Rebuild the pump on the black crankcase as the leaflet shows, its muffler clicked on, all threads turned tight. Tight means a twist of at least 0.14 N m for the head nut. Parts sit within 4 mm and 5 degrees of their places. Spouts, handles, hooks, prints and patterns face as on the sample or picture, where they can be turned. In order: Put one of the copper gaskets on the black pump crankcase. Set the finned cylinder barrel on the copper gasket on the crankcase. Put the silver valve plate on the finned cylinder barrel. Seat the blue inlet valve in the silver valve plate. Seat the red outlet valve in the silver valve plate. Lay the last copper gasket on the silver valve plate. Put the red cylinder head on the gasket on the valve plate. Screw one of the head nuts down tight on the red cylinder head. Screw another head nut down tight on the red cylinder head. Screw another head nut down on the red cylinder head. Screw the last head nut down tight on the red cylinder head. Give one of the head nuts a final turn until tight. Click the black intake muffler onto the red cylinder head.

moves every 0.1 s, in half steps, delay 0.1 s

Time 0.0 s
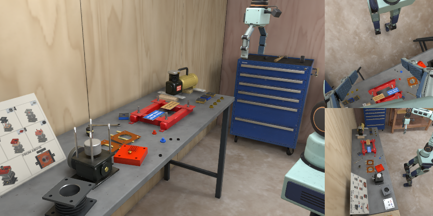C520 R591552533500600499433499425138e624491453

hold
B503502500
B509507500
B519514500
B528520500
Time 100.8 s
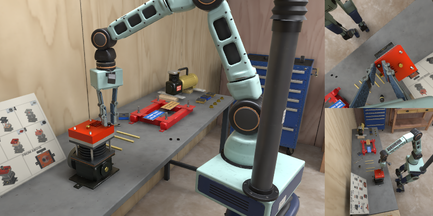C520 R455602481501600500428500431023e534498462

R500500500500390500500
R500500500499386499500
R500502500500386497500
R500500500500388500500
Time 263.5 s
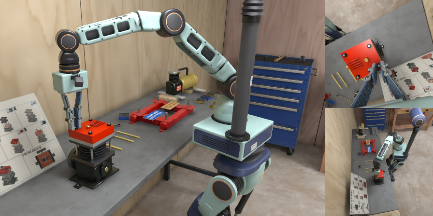C520 R428603473500600500436500423012e507521509

hold
R500500500500512500500
R500500500500524500500
R500500500500532500500e500500503
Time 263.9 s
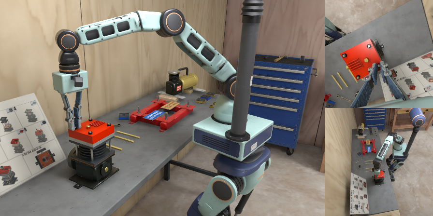C520 R428603473500600500434500425012e507521509

R500500500500536500500
R500500500499536499500
R501500501497532500500
R501500501500518500500
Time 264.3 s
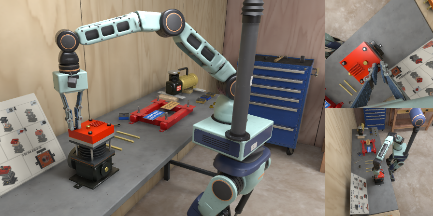C520 R428603473500600500418500443012e507521509

R501500501500508500500
hold
hold
R500500500500512500500
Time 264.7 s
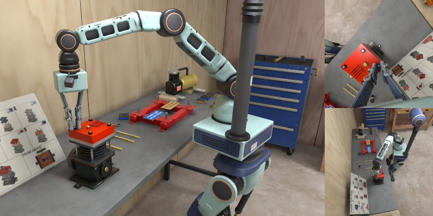C520 R428603473500600500414500449012e507520509

R500500500500522500500
R500500500500524500500
R501500501500522500500
R501500501500516500500
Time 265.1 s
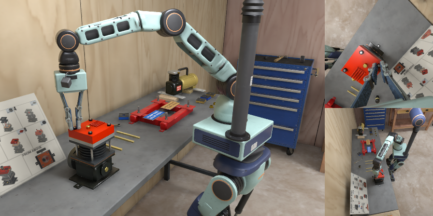C520 R428603473500600500408500460012e507520508

hold
hold
R501500501500504500511
hold
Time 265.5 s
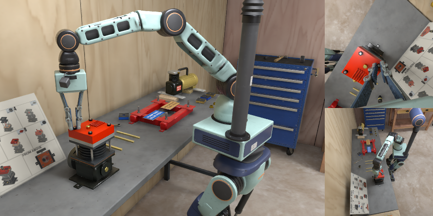C520 R428603473500600500407500464012e508520508

hold
hold
hold
hold
R499478501
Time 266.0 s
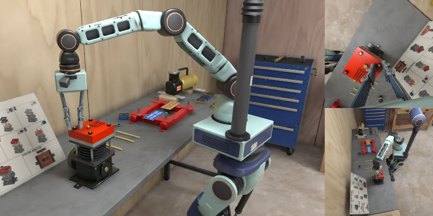C520 R428603473500600500406500465023e508520508

R498460510501500499503
R493468546
R489490583500500500505
R485500603
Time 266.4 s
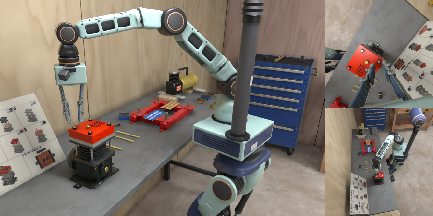C520 R427598479500600500406500466028e509518512

R485506603500500500503
R485524600
R488542594500500500503
R487554593
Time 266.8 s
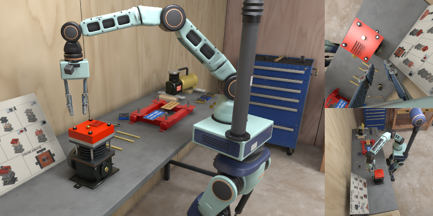C520 R423601501500600500406500466035e508517521

R485556591500500500503
R487556590
R487554590503500500504
R488554589
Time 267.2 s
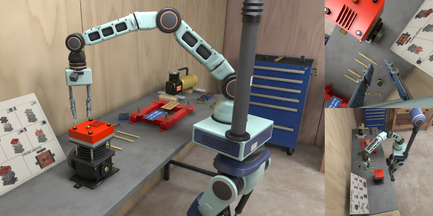C520 R421611518500600499406500466040e506520527

R487554587500500500503
R487554590
R485556591501500501503
R487554587
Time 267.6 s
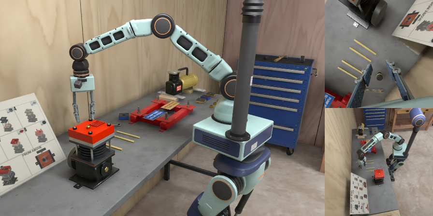C520 R418623538501600500406500466048e501526536

R490550582
R489544575
R491536559500500500503
R494524541
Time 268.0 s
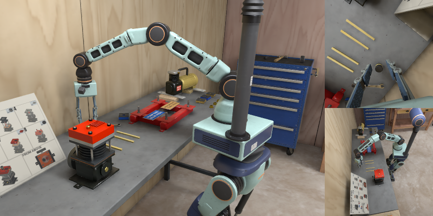C520 R415634555500600500406500466051e497534544

R497516527
R498508513
hold
hold
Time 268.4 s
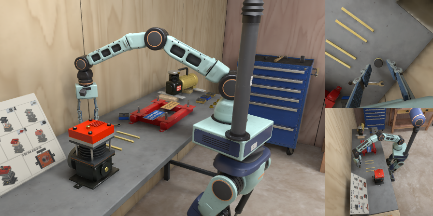C520 R414638562500600500406500466054e496538547

hold
hold
R500512500
R501526501
R501534501
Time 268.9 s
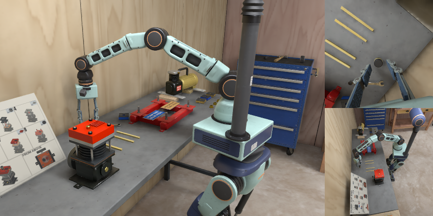C520 R414639562500600500406500466054e495538547

R500532503
R500530500
R500524500
R500512500
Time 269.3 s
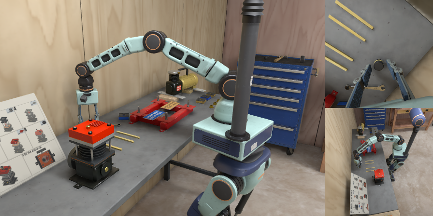C520 R414647562500600500406500466054e494542548

R500504500
hold
R500500500500500500466
hold
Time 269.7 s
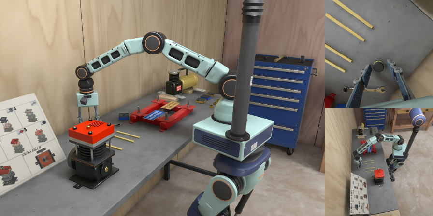C520 R414648562500600500406500466054e494542548

hold
hold
hold
hold
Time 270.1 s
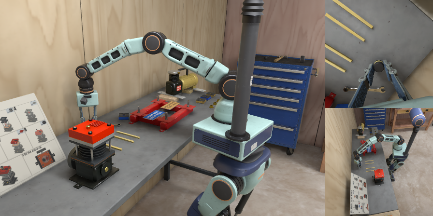C520 R414648562500600500406500466032e494542548

hold
hold
hold
hold
R502478496
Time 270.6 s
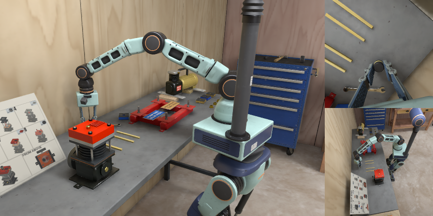C520 R414648562500600500406500466032e494542548

R504454486
R511436458
R518434433
R521430416
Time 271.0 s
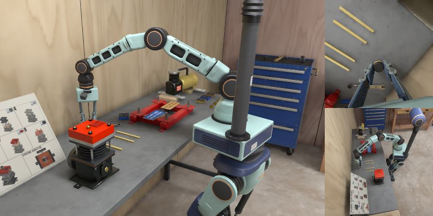C520 R415640558500600500406500466032e496536546

R523430415
R523432415
R523432415
R524430413
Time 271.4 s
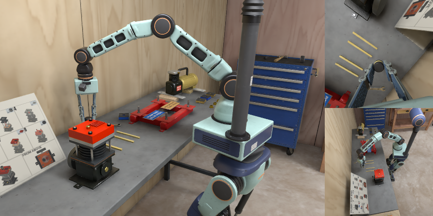C520 R420625541500600500406500466032e503524536

R524432413
R523434415
R523432415
R523430415499500499500
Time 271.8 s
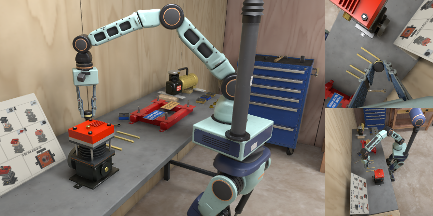C520 R425610522500600500406500466032e510515528

R523434415e522482477
R524446411
R525460405
R526478398
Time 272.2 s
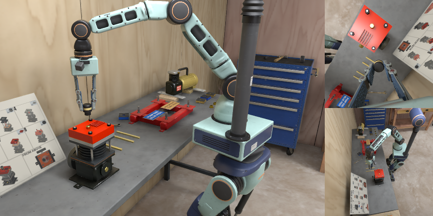C520 R431596503500600500406500466032e515511522

R528494399
R523502412
R519502426
R514502447497500500500
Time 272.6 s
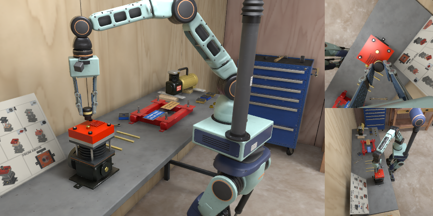C520 R437593482500600501406501466032e518510514

R510500467
R505500485
hold
hold
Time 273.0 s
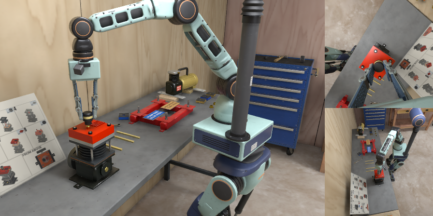C520 R439594474500600500406500466032e518510511

hold
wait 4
R497504500
R497510500
R497514500
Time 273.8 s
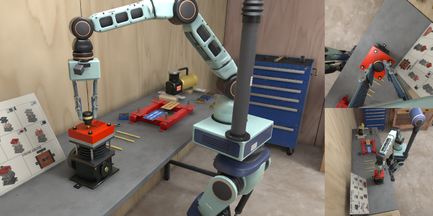C520 R439594474501600499406500466032e518510511

R500514500
R500514500
R500514500
R500514500
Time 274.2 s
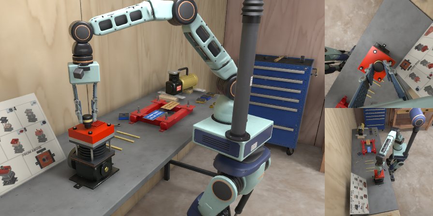C520 R439597474501600500406500466032e517511511

R500514500
R500520500
R500528500
R499534499
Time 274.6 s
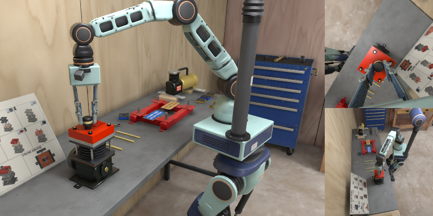C520 R439598474500600499406500466032e517511511

R499542499
hold
hold
hold
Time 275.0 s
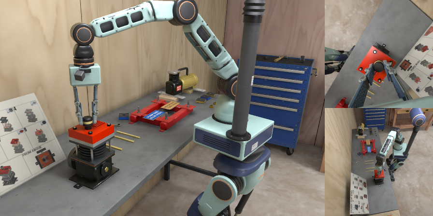C520 R439598474499600499406499465032e517511511

R499530499
R499518499
R499506499
R499496499
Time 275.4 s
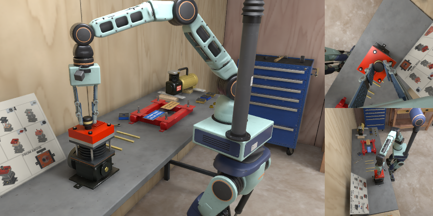C520 R439598474500600499406500466032e517511511

R499494499
hold
hold
R499496499
R499498499
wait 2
R499500499500500500516
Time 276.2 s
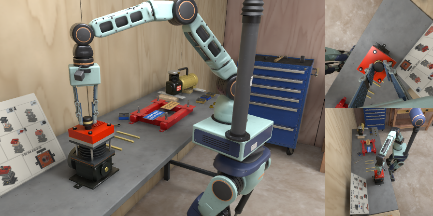C520 R439598474500600499406500465032e517511511

hold
hold
hold
hold
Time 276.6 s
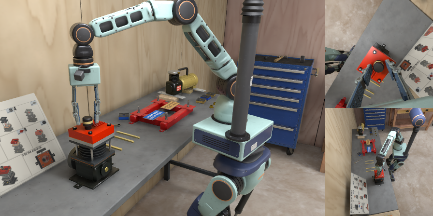C520 R438598474500600499406500465048e517511511

hold
R500478500501500499507
R504454502501500499520
R515432505500500500500
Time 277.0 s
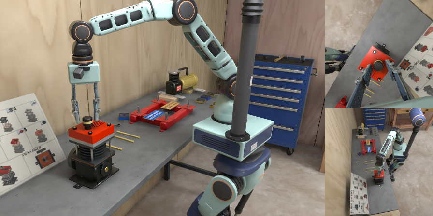C520 R439594474500600500406500465053e518510511

R526422511500500500523
R537432515
R543452515500500500503
R536470513
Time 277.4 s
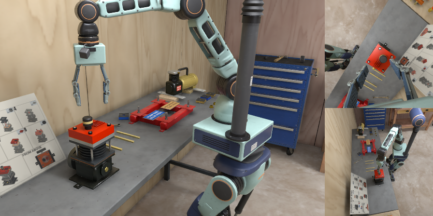C520 R445581477500600500406500465078e524506513

R525480510
hold
hold
hold
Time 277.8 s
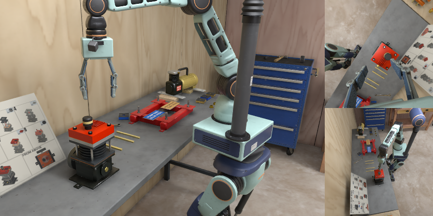C520 R449577478500600500406500465080e530502515

R500500500
hold
hold
hold
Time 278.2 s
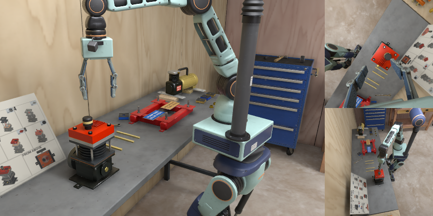C520 R449577478500600500406500465080e530502514

hold
hold
hold
hold
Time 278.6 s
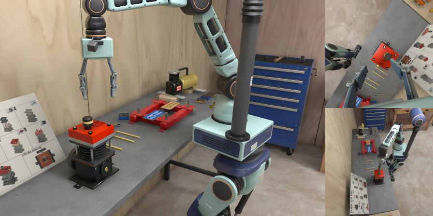C520 R449577478500600500406500465080e529502514

done
